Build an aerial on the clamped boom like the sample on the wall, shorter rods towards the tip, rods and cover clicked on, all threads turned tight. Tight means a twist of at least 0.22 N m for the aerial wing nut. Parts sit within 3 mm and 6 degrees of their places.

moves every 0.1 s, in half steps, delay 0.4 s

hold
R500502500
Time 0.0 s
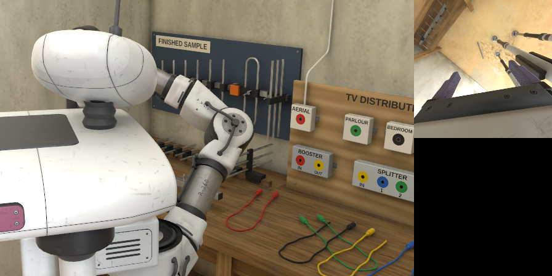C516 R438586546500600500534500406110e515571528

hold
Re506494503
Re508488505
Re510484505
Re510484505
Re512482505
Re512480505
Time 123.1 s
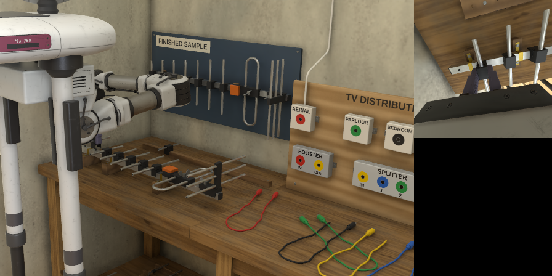C516 R405640734500600500575500434021e479580683

R500522500
R500522500
R500526500
R500528500
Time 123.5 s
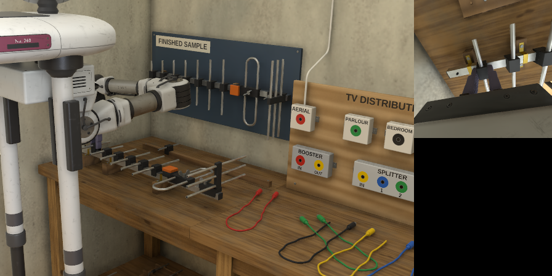C516 R404645734500600500574500433021e479583684

hold
hold
hold
R500516500
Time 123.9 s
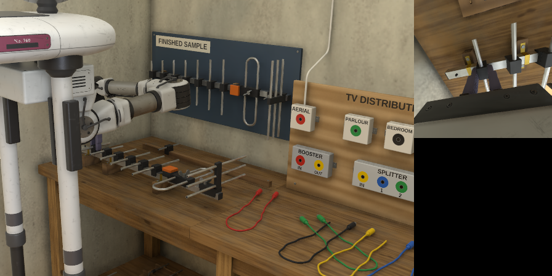C516 R404645734500600501574501433021e479583684

R500506500
R500502500
R500498500
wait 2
R500500500498500500512
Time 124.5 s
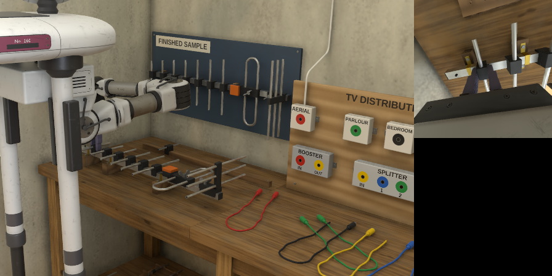C516 R404645734500600500574500433021e479583684

R500502500
hold
R500498500
R500478500
R502458502
R511454507
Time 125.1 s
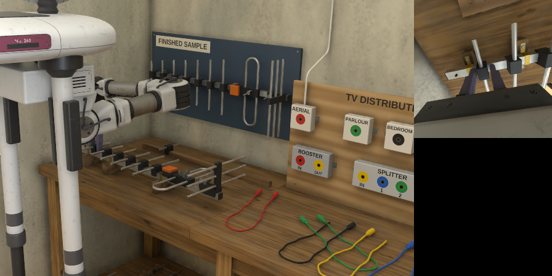C516 R404645734500600500574500433033e479583684

R527464515500500500507
R553480531
R576494543
R592506551
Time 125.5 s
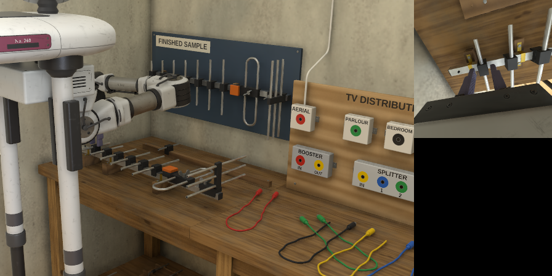C516 R405638735500600500574500433033e479579683

R597512554
R597514556
R597512556500498498500
R597512556
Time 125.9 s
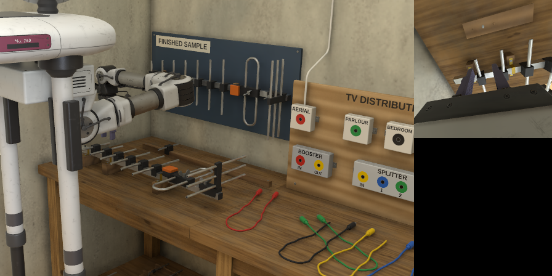C516 R420636743500600499574500433040e483579678

R597514556
R597514556
R595514555
R588516551
